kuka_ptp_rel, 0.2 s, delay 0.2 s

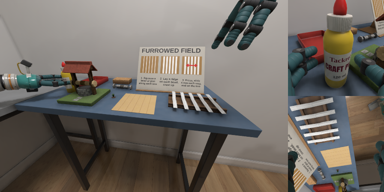R joints 84 84 -39 121 105 -88 -94, 435 -223 1010, 13 23 -96, -90 44 -1, 126, tips 0 -75 146, 12 74 147, -12 74 147. L joints 84 66 -104 52 -137 -57 -40, 683 326 859, 62 -77 -17, -78 -63 -1, 61, tips 0 40 145, 12 -39 146, -12 -39 146. Torso joints 424. Base. Head -5 25. Camera 193 -8 989, 90 -8 -42, -9 -100 0

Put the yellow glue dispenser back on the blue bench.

R: PTP_REL {A1 0.02, A2 -0.05, A3 -0.03, A4 -0.04, A5 -0.02, A6 -0.02, A7 0.00}
L: PTP_REL {A1 -0.12, A2 -0.12, A3 0.05, A4 -0.23, A5 0.13, A6 -0.27, A7 0.16}
L: GRIP(61.8)
